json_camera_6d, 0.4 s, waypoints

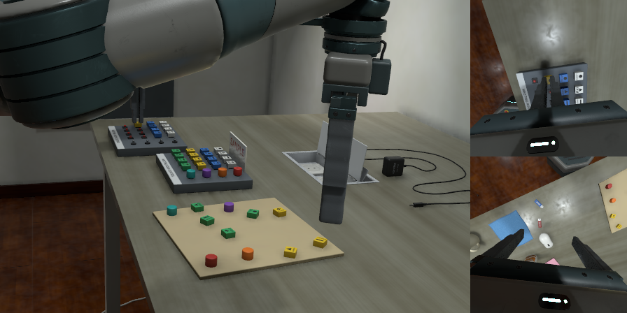R 119 40 717, -5 95 31, 21 -29 93, 128. L -304 -118 1877, -5 95 31, 95 -5 31, 9. Base. Camera 534, 5 -95 -31
{"right": {"position": [0.119, 0.040, 0.717], "rotation": [-0.975, -0.116, 0.188, 0.214, -0.293, 0.932], "gripper": 0.128}, "left": {"position": [-0.304, -0.118, 1.877], "rotation": [-0.306, -0.313, 0.899, 0.951, -0.051, 0.305], "gripper": 0.009}, "base": [0.000, 0.000, 0.000]}

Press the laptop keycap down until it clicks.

{"right": {"position": [0.119, 0.039, 0.719], "rotation": [-0.975, -0.114, 0.188, 0.214, -0.295, 0.931], "gripper": 0.128}, "left": {"position": [-0.299, -0.124, 1.865], "rotation": [-0.304, -0.311, 0.900, 0.951, -0.047, 0.305], "gripper": 0.009}, "base": [0.000, 0.000, 0.000]}
